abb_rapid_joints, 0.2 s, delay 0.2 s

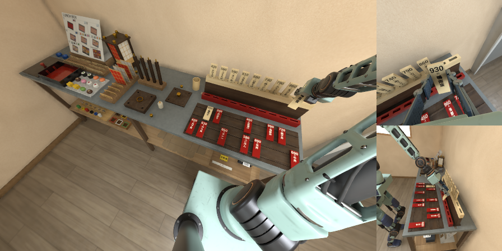R joints 27 22 8 115 -18 -2 13, 629 -197 266, 69 -19 -70, -26 -97 0, 41. Torso joints 396. Base. Camera -16 161 718, 49 20 -85, 38 -92 0
MoveAbsJ [26.6,22.0,8.3,114.6,-17.8,-1.7,12.8], vmax, fine, tool0;
g_MoveTo 40.7;
Set_torso [396.1];
Set_base [0.0,0.0,0.0];

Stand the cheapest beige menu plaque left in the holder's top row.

MoveAbsJ [37.0,30.9,13.4,111.9,-30.7,-23.7,13.8], vmax, fine, tool0;
g_MoveTo 31.5;
Set_base [0.0,-0.1,0.0];
